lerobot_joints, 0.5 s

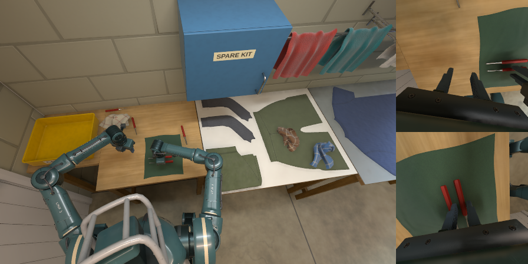R joints 89 15 -96 85 -90 83 -21, 476 -16 33, 1 0 -100, -100 -2 -1, 21. L joints 110 33 -110 86 106 -82 32, 522 173 122, 2 0 -100, -29 -96 -1, 41. Torso joints 324. Base. Camera 80 -176 1080, 49 -6 -87, -8 -100 2
{"right_j1.pos": 89.4, "right_j2.pos": 15.0, "right_j3.pos": -96.1, "right_j4.pos": 85.0, "right_j5.pos": -90.2, "right_j6.pos": 83.4, "right_j7.pos": -21.1, "right_grip.pos": 19, "left_j1.pos": 109.6, "left_j2.pos": 33.2, "left_j3.pos": -110.1, "left_j4.pos": 85.9, "left_j5.pos": 106.0, "left_j6.pos": -81.9, "left_j7.pos": 32.1, "left_grip.pos": 37, "t1.pos": 324.0, "forward.pos": 0.0, "left.pos": 0.0, "turn_left.pos": 0.0}

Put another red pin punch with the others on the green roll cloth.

{"right_j1.pos": 92.2, "right_j2.pos": 18.6, "right_j3.pos": -95.3, "right_j4.pos": 88.4, "right_j5.pos": -90.1, "right_j6.pos": 85.6, "right_j7.pos": -32.5, "right_grip.pos": 22, "left_j1.pos": 109.0, "left_j2.pos": 31.3, "left_j3.pos": -110.8, "left_j4.pos": 85.3, "left_j5.pos": 101.7, "left_j6.pos": -77.6, "left_j7.pos": 41.1, "left_grip.pos": 37, "t1.pos": 324.0, "forward.pos": 0.0, "left.pos": 0.0, "turn_left.pos": 0.0}
